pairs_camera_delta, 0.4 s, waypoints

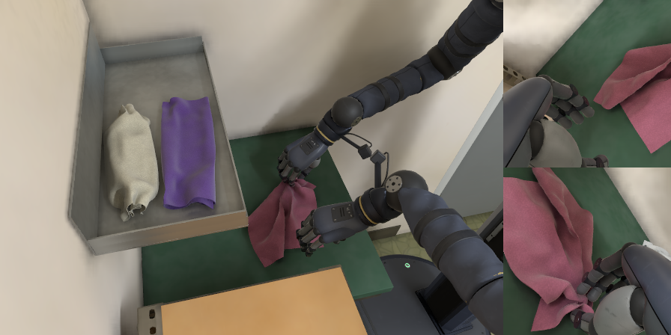R 118 31 1004, -15 58 80, -83 37 -42, 17, tips 15 31 124, 21 63 125, 4 63 125, -13 63 122, -28 64 109. L 150 151 807, -5 65 76, 100 4 3, 46, tips 15 -16 124, 21 -77 126, 4 -78 126, -13 -78 122, -28 -80 110. Camera 818, -1 -64 -76

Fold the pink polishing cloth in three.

R: position x=-1 y=-2 z=-2 rotation rx=+0.0 ry=+0.2 rz=+0.2 grip=+12 thumb thumb_x=+0 thumb_y=-6 thumb_z=+0 index index_x=+0 index_y=+7 index_z=+0 middle middle_x=+0 middle_y=+6 middle_z=+0 ring ring_x=+0 ring_y=+7 ring_z=+0 little little_x=+0 little_y=+8 little_z=+0 | L: grip=+1 thumb thumb_x=+0 thumb_y=+0 thumb_z=+0 index index_x=+0 index_y=+0 index_z=+0 middle middle_x=+0 middle_y=+0 middle_z=+0 ring ring_x=+0 ring_y=+0 ring_z=+0 little little_x=+0 little_y=+1 little_z=+0
